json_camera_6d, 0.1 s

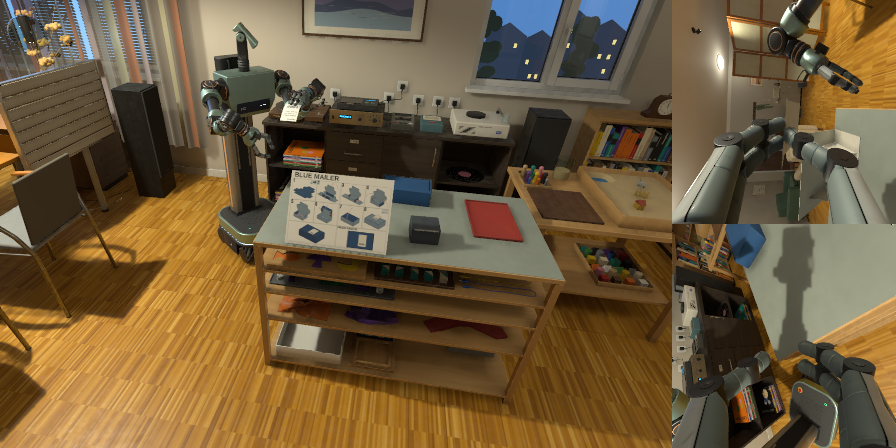R -318 -347 1856, 60 46 65, -45 87 -20, 30, tips 0 -24 145, 12 23 147, -12 23 146. L -199 -566 1857, -43 59 -69, -1 76 65, 0, tips 0 7 144, 12 -6 146, -12 -6 147. Base. Camera 1754, 3 -84 -54
{"right": {"position": [-0.318, -0.347, 1.856], "rotation": [0.656, 0.176, -0.734, -0.453, 0.870, -0.196], "gripper": 0.030, "thumb": [0.000, -0.024, 0.145], "index": [0.012, 0.023, 0.147], "middle": [-0.012, 0.023, 0.146]}, "left": {"position": [-0.199, -0.566, 1.857], "rotation": [-0.903, -0.289, 0.318, -0.012, 0.757, 0.653], "gripper": 0.000, "thumb": [0.000, 0.007, 0.144], "index": [0.012, -0.006, 0.146], "middle": [-0.012, -0.006, 0.147]}, "base": [0.000, 0.000, 0.000]}

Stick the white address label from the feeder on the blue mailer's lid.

{"right": {"position": [-0.316, -0.346, 1.857], "rotation": [0.657, 0.178, -0.733, -0.454, 0.869, -0.197], "gripper": 0.030, "thumb": [0.000, -0.024, 0.145], "index": [0.012, 0.023, 0.147], "middle": [-0.012, 0.023, 0.146]}, "left": {"position": [-0.196, -0.566, 1.857], "rotation": [-0.903, -0.291, 0.317, -0.015, 0.757, 0.653], "gripper": 0.000, "thumb": [0.000, -0.006, 0.138], "index": [0.012, 0.005, 0.141], "middle": [-0.012, 0.005, 0.142]}, "base": [0.026, 0.024, -0.002]}
